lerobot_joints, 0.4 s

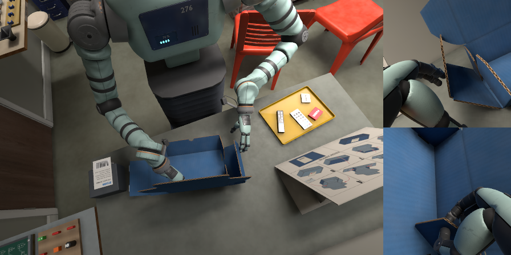R joints 13 22 -24 105 40 -76 9, 450 -153 44, 16 -17 -97, 76 65 1, 0, tips 13 29 89, 17 41 90, 5 39 50. L joints 7 45 -52 123 -6 -57 103, 360 123 62, 31 -37 -88, -95 -4 -32, 81, tips 13 10 103, 19 -92 103, 3 -90 105. Torso joints 328. Base. Camera 555 -33 803, -38 -1 -93, 25 96 -11
{"right_j1.pos": 13.2, "right_j2.pos": 21.7, "right_j3.pos": -23.9, "right_j4.pos": 104.7, "right_j5.pos": 39.7, "right_j6.pos": -76.2, "right_j7.pos": 9.4, "right_grip.pos": 0, "right_thumb_x.pos": 13.5, "right_thumb_y.pos": 29.3, "right_thumb_z.pos": 88.9, "right_index_x.pos": 16.6, "right_index_y.pos": 41.5, "right_index_z.pos": 89.6, "right_middle_x.pos": 5.3, "right_middle_y.pos": 38.5, "right_middle_z.pos": 50.3, "left_j1.pos": 6.7, "left_j2.pos": 45.1, "left_j3.pos": -52.1, "left_j4.pos": 123.3, "left_j5.pos": -6.0, "left_j6.pos": -56.9, "left_j7.pos": 103.3, "left_grip.pos": 100, "left_thumb_x.pos": 12.7, "left_thumb_y.pos": 10.4, "left_thumb_z.pos": 103.1, "left_index_x.pos": 19.0, "left_index_y.pos": -91.6, "left_index_z.pos": 102.7, "left_middle_x.pos": 3.4, "left_middle_y.pos": -89.5, "left_middle_z.pos": 104.9, "t1.pos": 328.0, "forward.pos": 0.0, "left.pos": 0.0, "turn_left.pos": 0.0}

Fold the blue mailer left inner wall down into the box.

{"right_j1.pos": 12.9, "right_j2.pos": 21.7, "right_j3.pos": -24.4, "right_j4.pos": 102.2, "right_j5.pos": 38.9, "right_j6.pos": -73.1, "right_j7.pos": 7.9, "right_grip.pos": 0, "right_thumb_x.pos": 17.1, "right_thumb_y.pos": 49.0, "right_thumb_z.pos": 78.6, "right_index_x.pos": 19.9, "right_index_y.pos": 26.5, "right_index_z.pos": 78.7, "right_middle_x.pos": 5.3, "right_middle_y.pos": 37.9, "right_middle_z.pos": 52.2, "left_j1.pos": 3.8, "left_j2.pos": 33.4, "left_j3.pos": -53.9, "left_j4.pos": 123.0, "left_j5.pos": -15.4, "left_j6.pos": -72.5, "left_j7.pos": 103.8, "left_grip.pos": 89, "left_thumb_x.pos": 12.9, "left_thumb_y.pos": 9.8, "left_thumb_z.pos": 103.4, "left_index_x.pos": 19.2, "left_index_y.pos": -75.1, "left_index_z.pos": 107.3, "left_middle_x.pos": 3.4, "left_middle_y.pos": -89.7, "left_middle_z.pos": 104.9, "t1.pos": 328.0, "forward.pos": 0.1, "left.pos": -0.1, "turn_left.pos": 0.0}
